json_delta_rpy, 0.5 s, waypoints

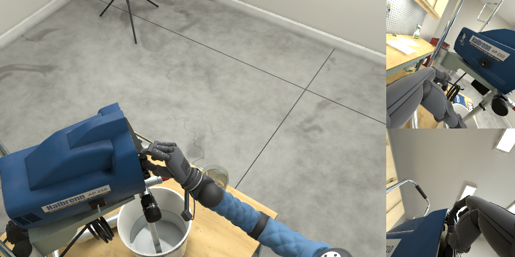R 614 -168 794, 94 33 8, -1 -19 98, 0, tips 17 34 107, 25 56 109, 6 44 64, -13 41 57. L 511 59 578, 39 -84 -39, -90 -44 5, 96, tips 17 13 122, 29 -106 123, 6 -107 125, -18 -107 121. Camera 151 213 1649, 37 -49 -79, -82 -57 -3

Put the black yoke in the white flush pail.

{"right": {"position": {"x": -4.7, "y": -7.3, "z": -0.5}, "thumb": {"thumb_x": 2.1, "thumb_y": 8.2, "thumb_z": -4.0}, "index": {"index_x": -1.0, "index_y": -10.0, "index_z": -6.1}, "middle": {"middle_x": 0.0, "middle_y": 1.0, "middle_z": -1.5}, "ring": {"ring_x": 0.0, "ring_y": 1.1, "ring_z": -1.2}}, "left": {"position": {"x": 0.1, "y": 0.0, "z": 0.0}, "rotation": {"roll": 0.0, "pitch": -0.1, "yaw": 0.0}}}
